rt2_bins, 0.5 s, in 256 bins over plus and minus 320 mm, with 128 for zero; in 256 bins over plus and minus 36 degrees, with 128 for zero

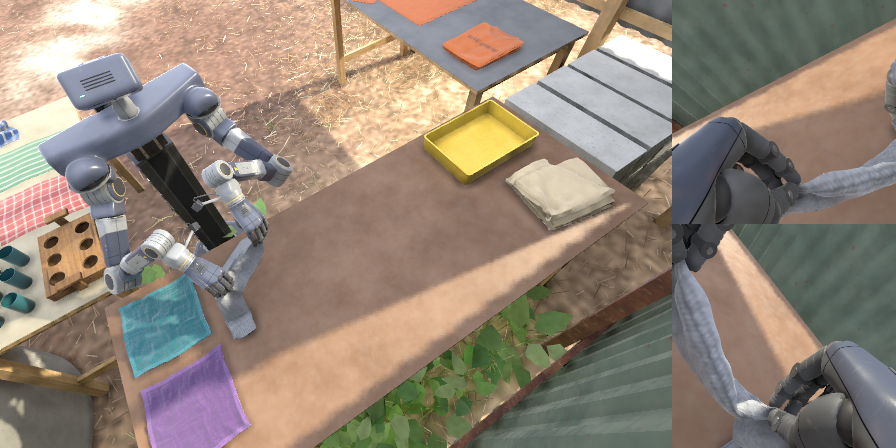R 545 -123 953, 21 7 -98, 92 32 22, 0, tips 17 45 122, 22 60 126, 4 58 124, -12 54 122, -27 56 109. L 522 28 1009, 13 -11 -99, -99 -1 -13, 0, tips 17 -48 121, 23 -58 127, 5 -53 125, -12 -49 121, -28 -51 109. Base. Camera 1164 -117 1959, -43 32 -84, 70 70 -9

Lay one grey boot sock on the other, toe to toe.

0 111 129 112 130 135 128 255 128 128 128 128 128 128 128 128 128 128 128 128 128 128 128 107 130 108 130 135 128 255 128 128 128 128 128 128 128 128 128 128 128 128 128 128 128 128 128 128
